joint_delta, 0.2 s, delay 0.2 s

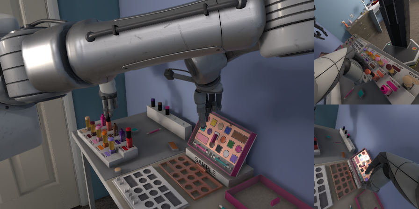R joints 86 86 -93 122 -110 40 -137, 524 -259 251, 0 0 -100, 92 39 -1, 14, tips 15 30 134, 16 72 136, 7 47 80, -11 43 71. L joints 58 63 -78 85 -56 66 81, 526 238 118, 0 0 -100, 45 89 0, 13, tips 16 -35 135, 26 -65 136, 7 -63 136, -11 -43 71. Torso joints 791. Camera -79 -683 614, 64 66 -39, 71 -71 -3

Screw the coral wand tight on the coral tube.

R500501500501500500501499t500500500i500499500m500500500r500500500 L588384447402402766143487t502481494i499507497m499507496r500500495
